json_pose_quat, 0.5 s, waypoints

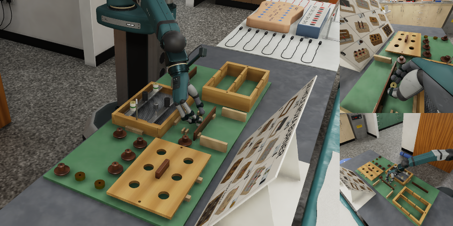R 599 637 47, -19 59 -78, 97 -2 -25, 21, tips 15 29 124, 24 65 125, 6 65 125. Base. Camera 1518 997 664, -76 -38 -53, -46 89 3
{"arm": {"position": [0.599, 0.637, 0.047], "rotation": [0.302, -0.701, -0.632, -0.133], "gripper": 0.021, "thumb": [0.015, 0.029, 0.124], "index": [0.024, 0.065, 0.125], "middle": [0.006, 0.065, 0.125]}, "base": [0.000, 0.000, 0.000]}

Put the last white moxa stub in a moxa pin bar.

{"arm": {"position": [0.599, 0.637, 0.034], "rotation": [0.301, -0.703, -0.631, -0.131], "gripper": 0.019, "thumb": [0.015, 0.031, 0.124], "index": [0.024, 0.062, 0.125], "middle": [0.006, 0.062, 0.125]}}
